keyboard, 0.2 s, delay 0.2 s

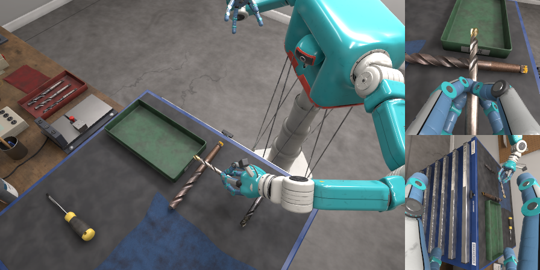R 150 561 887, 10 47 -88, -91 -31 -27, 126, tips 0 -73 123, 72 0 123, 0 72 123, -72 0 123. L 65 686 335, -70 53 48, 2 -66 75, 5, tips 0 3 120, 5 0 123, 0 -16 121, -17 0 122. Camera 773, 0 82 57, 100 0 0

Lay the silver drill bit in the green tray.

L> a38 r2 w23 k2 q1 x5
